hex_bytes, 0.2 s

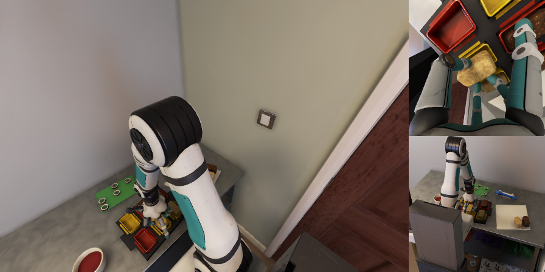R -213 774 363, 1 100 0, 61 0 79, 43, tips 0 -30 146, 97 -32 142, 17 24 146, -17 24 146, -95 -31 143. Base. Camera 866, 0 62 78, 100 0 0

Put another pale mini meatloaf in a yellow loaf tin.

8098068D7800800800D19800800800800800800800800800800800800800800800800800800
